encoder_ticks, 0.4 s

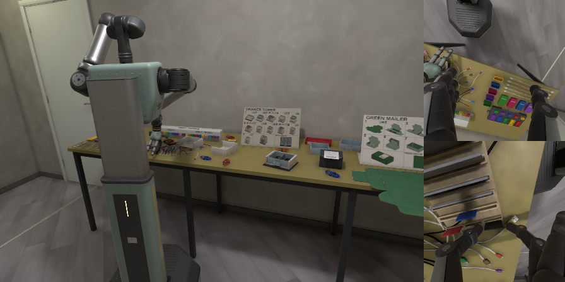R joints 82 1 -118 81 -55 -2 2, 475 56 32, -1 10 -99, -98 20 3, 41, tips 0 -30 145, 23 103 129, 0 29 147, -23 102 129. L joints 153 -17 146 132 32 28 81, 403 330 336, 0 0 -100, 0 100 0, 126, tips 0 76 145, 23 -74 147, 0 -74 147, -23 -74 147. Torso joints 828. Base. Camera -1153 -531 659, 94 11 -32, 11 -99 -4
2985,2060,701,2965,1424,2025,2074,41,0,-30,145,23,103,129,0,29,147,-23,102,129,3792,1855,3708,3553,2412,2369,2966,126,0,76,145,23,-74,147,0,-74,147,-23,-74,147,828,0,0,2048

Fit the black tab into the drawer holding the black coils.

2985,2060,701,2965,1424,2025,2074,30,0,-25,145,23,103,129,0,23,147,-23,103,130,3792,1855,3708,3553,2412,2369,2966,126,0,76,145,23,-74,147,0,-74,147,-23,-74,147,828,0,0,2048
